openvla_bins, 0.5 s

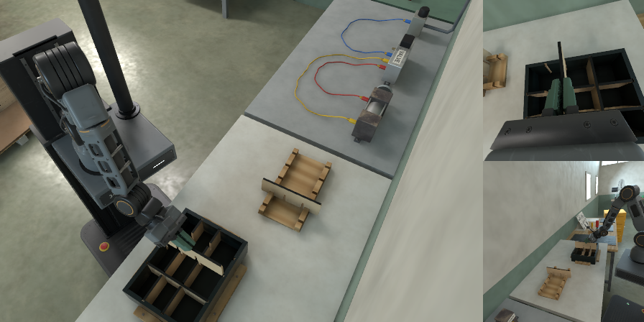R -144 222 968, 70 68 23, -50 69 -51, 5. Base. Camera 1933, 0 -59 -81

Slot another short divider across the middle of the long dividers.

129 132 135 126 127 128 1 128 128 128
